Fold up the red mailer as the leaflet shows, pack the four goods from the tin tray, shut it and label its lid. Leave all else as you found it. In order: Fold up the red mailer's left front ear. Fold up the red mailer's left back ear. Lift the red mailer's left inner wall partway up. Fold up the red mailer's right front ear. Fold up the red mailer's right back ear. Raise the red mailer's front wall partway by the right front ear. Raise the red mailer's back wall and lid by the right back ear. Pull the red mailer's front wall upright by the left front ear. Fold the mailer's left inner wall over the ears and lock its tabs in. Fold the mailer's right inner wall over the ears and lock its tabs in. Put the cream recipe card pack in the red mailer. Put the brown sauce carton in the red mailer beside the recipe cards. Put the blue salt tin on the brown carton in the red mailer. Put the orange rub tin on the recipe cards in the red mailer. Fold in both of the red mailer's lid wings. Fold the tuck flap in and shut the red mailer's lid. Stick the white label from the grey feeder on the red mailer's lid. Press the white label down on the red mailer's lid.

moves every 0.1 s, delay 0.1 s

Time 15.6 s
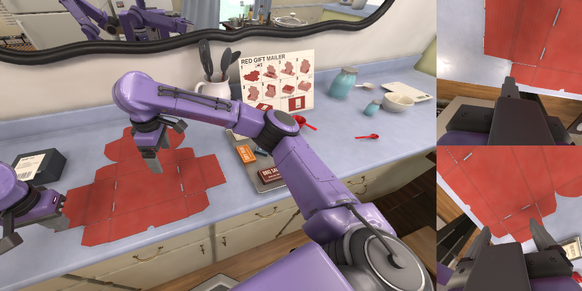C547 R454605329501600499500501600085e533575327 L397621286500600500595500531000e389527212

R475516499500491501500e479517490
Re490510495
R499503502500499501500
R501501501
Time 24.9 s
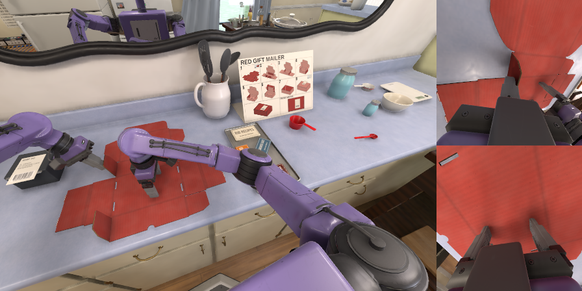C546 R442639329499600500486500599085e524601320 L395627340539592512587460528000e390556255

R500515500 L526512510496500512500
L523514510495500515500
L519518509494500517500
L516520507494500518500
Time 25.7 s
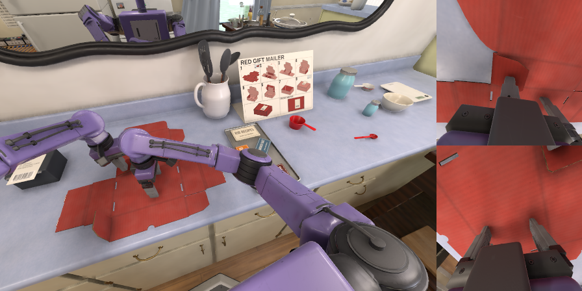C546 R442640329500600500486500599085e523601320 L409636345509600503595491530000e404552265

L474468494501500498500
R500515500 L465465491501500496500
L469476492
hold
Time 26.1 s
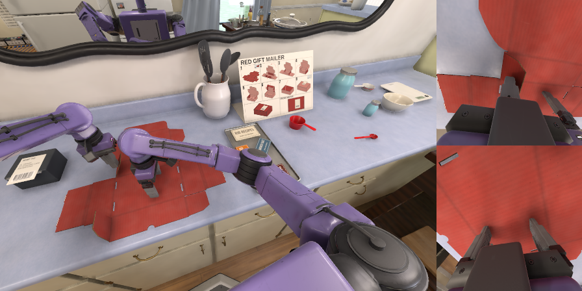C546 R442640329500600500486500599085e523601320 L402627342510599503595490530000e403548262

L492497500
hold
hold
hold
hold
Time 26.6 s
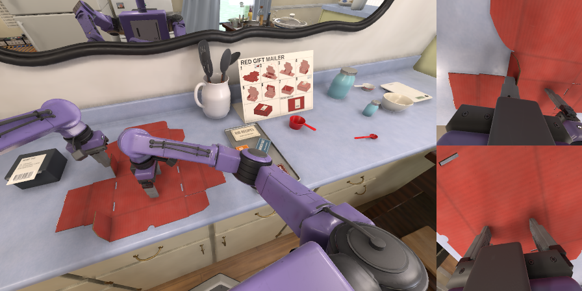C546 R442640329500600500486500599085e524601320 L399625341511599503595489530000e401548260

hold
L498503503
L497504504
hold
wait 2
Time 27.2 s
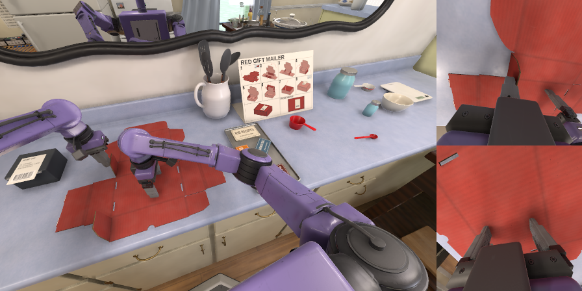C546 R442640329500600500486500599085e524601320 L399625342510599503595489530000e401548260

hold
L478498492499500501500e490499491
L457496480499500503500e480496482
L442497466499500504500
L441501455499500504500
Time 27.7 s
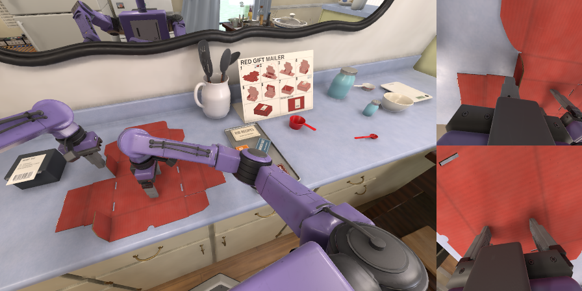C546 R442639328499600500486500599085e523601320 L392624338509600503595491530000e399548258

L448508446498500504500
L454512441498500504500
L457516438497500505500
L460519439e477492453
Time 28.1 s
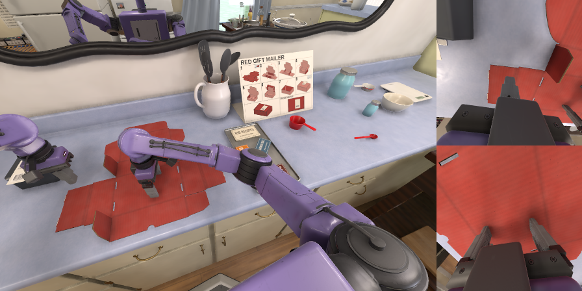C546 R442640329499600500486500599085e524601320 L376626322504600502595496530000e390543246

L467531449498500503500e479502464
L475542462e481511477
L486541479e488513492
L495531491
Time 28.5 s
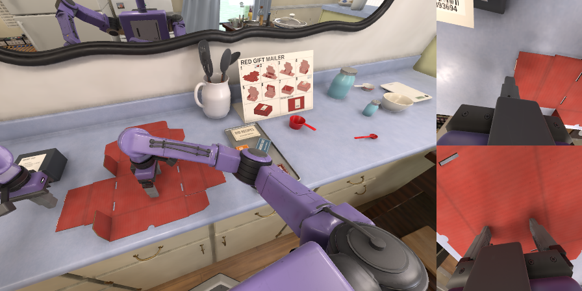C546 R442639329500600500486500599085e524601321 L366635306501600501595499530000e383542234

L504516500
L510507505
L510503505
L507501505
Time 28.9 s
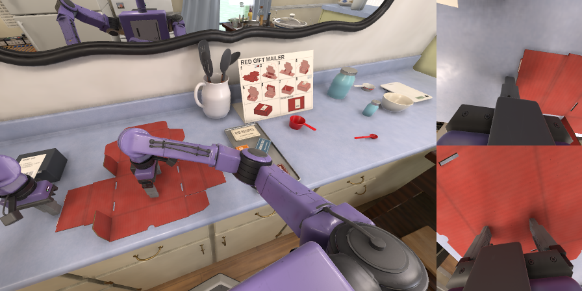C546 R442639329500600500486500599085e524601320 L367640305500600500595500530000e382544234

L503496503500500497500
L503489503502500494500
L505482504503500490500
L508479505504500486500
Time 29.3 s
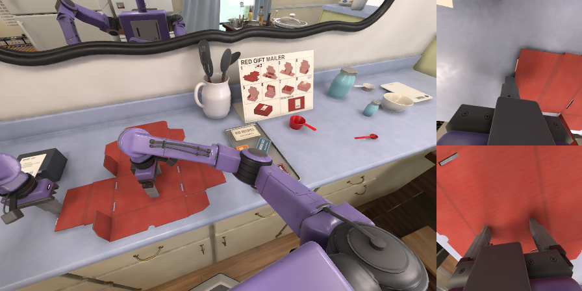C546 R442639329500600500486500599085e524601320 L368638305503600501595497531000e382543234

L511479506505500482500
L514481507507500478500
L518484508508500476500
L521488509508500474500
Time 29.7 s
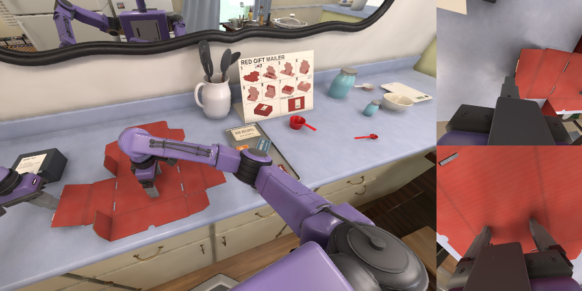C546 R442639329500600500486500599085e524601321 L371631306521598506593479530000e379545229

L523493510508501474500
L524497510508501475500
L523486511507500480500
L525473511505500485500e496504492
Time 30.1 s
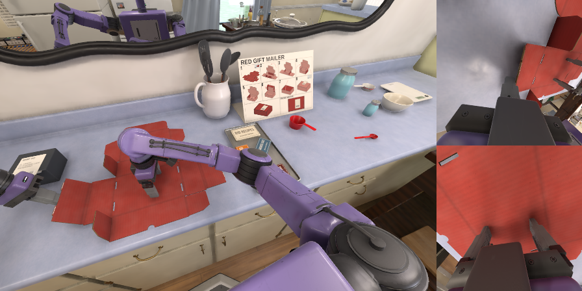C546 R442639329500600500486500599085e524601320 L377628308545588514584453527000e375551225

L530463513e501493494
L535461513
L541466515500500499500
L545471517499500501500
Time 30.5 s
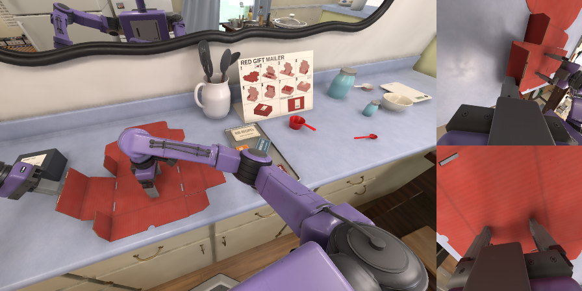C546 R442640329500600500486500599085e524601320 L387617311553583517579444525000e375551224

L549479518498500503500
L551486519498500504500
L551495519498500505500
L550502519498500505500
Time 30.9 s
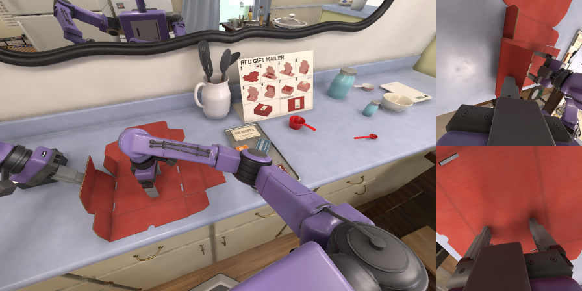C546 R442640329500600500486500599085e524601320 L402610316550585516581447526000e379544226

L548510518498500506500
L543513517498501506500e519489524
L521507509497501507500e514491515
L495497501497500508500
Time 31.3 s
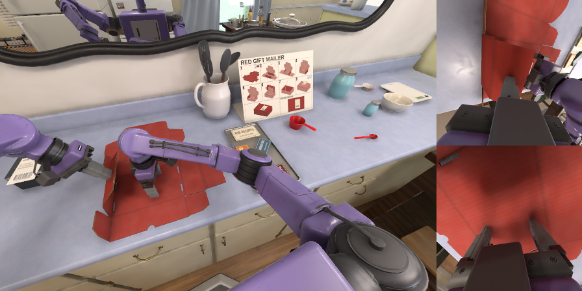C546 R442640329500600500486500599085e524601320 L417612321544589514584453527000e385538233

L474488494497500510500
L464484491497500510500
L459484489496500511500
L455486489496500511500
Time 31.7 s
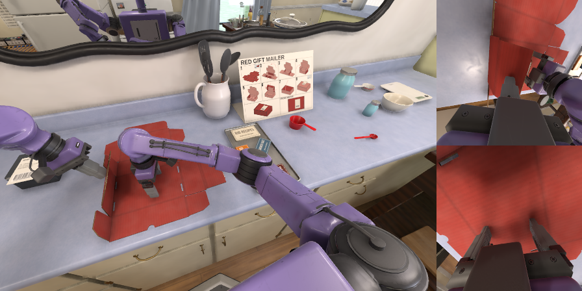C546 R442640329500600500486500599085e524601320 L411609319535593511589463528000e388535233

L453487488495500512500
L454489488496500512500
L465492491496500509500
hold
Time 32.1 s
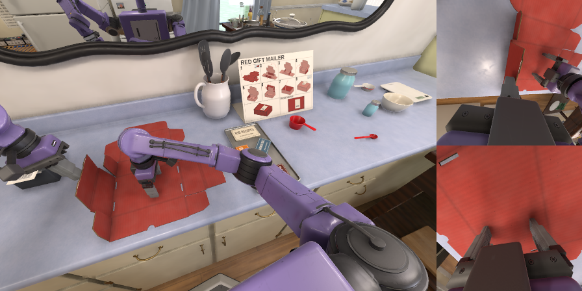C546 R442640329500600500486500599085e524601320 L398604315523597508592476529000e389532230

hold
hold
hold
hold
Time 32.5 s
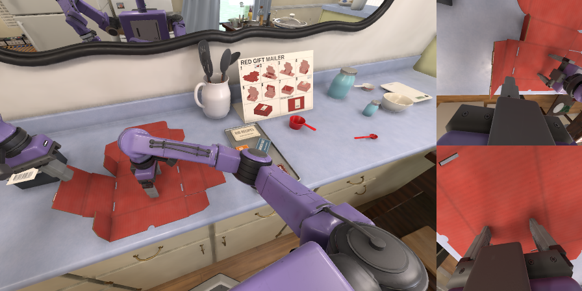C546 R442640329500600500486500599085e524601320 L395603313520598506593479530000e390531229

L495492502e498501497
L495484501500501500510
L503484504501508501500
R500512500 L516491507501515502510
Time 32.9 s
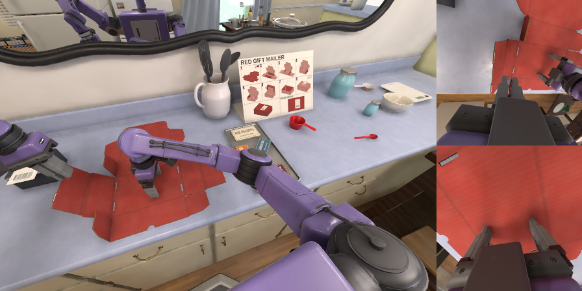C546 R442640329500600500486500599085e524601320 L394600313520598506593479529010e389531229

R501495500500501500500 L526499511501521503500
R503475500500503500494e502483507 L531503513501524503510
R507464499500510500500e506476510 L533505513501525504500
R512457498500517500488e510471512 L534505511501526504510
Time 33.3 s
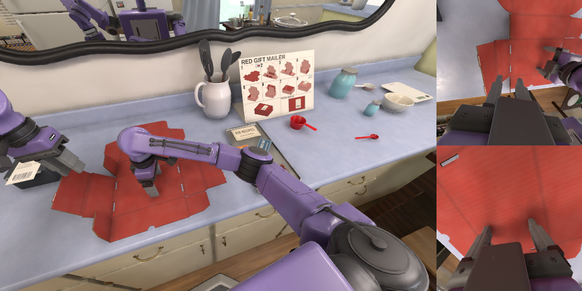C547 R443637328500600500488500599079e525599320 L402599315518598503598482508030e392530230

R519465495500522500500e518474513 L535507509502526504500
R525474494500524500489e523479513 L534510510502525503510
R529481495500525500500 L532514511502525503500
R532485494500526499490 L530517511502525504510
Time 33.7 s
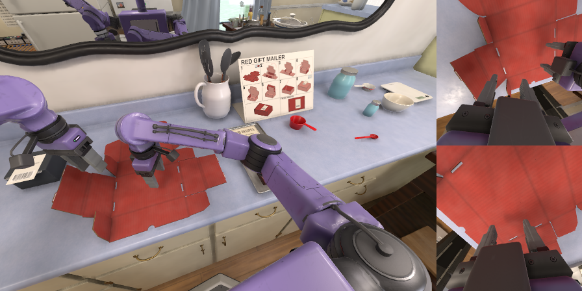C546 R448626327499600501510500599058e529591324 L412601319514599500597486481050e395530236

R533487493499526499500 L530518510502525504500
R534487492499526499490e532483509 L531518509502525504510
R534488492499525500500 L530519509502525503500
R534489492499525500490 L529520509501525503510
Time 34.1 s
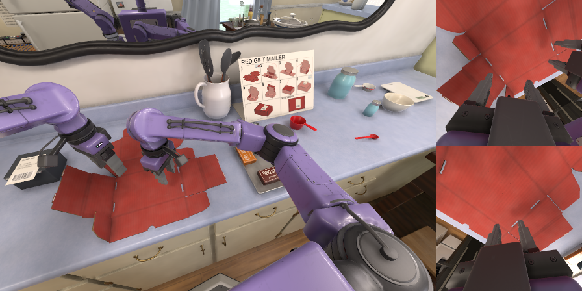C546 R459621324500600500537500593038e539585328 L422607322510599499589491455070e398532242

R535491492499525500500 L526523508501525504500e507512520
R535493493500526499490 L523526507502525504504
R536497492499526499500 L517530505502525504500
R535500492500526499491e535490500 L512533503502525503500
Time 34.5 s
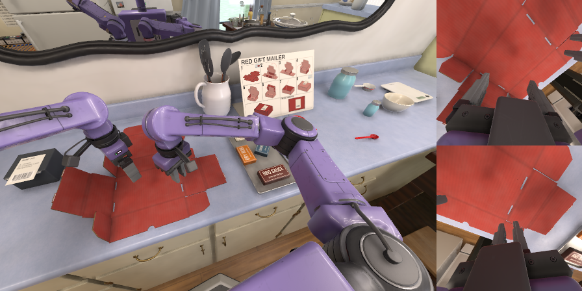C547 R469619322500600501561500579018e550581329 L430614324505600498574495432084e400535249

R535504492499526500500e536495499 L506534502502525503500
R535508492499525500491e535498497 L503537501502524503500
R534510493499525500500e536498496 L501546501502519503500
R534512492500525499500e535499495 L500554500501512502500
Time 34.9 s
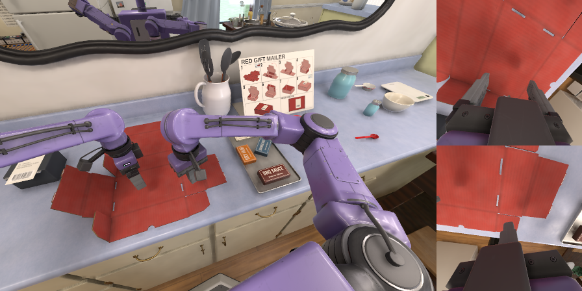C547 R480619320499600500580500560000e561578329 L432624325501600499553498415084e400540253

R534513492500525499500e534499494 L500549499
R531513493500524499500e532500493 L500537500
R523509495499518500500 L500526500
R513505496 L500520500
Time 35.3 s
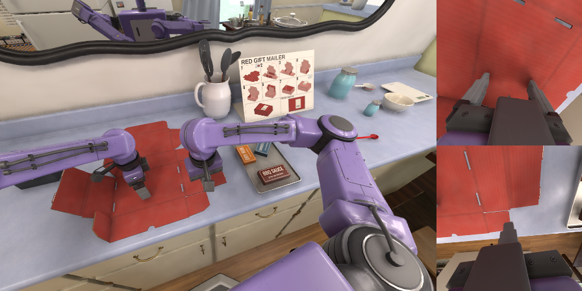C547 R490624317500600500593500536000e572578327 L432639325500600499546499411084e400547257

L500517499
R501502501500501499500
hold
hold
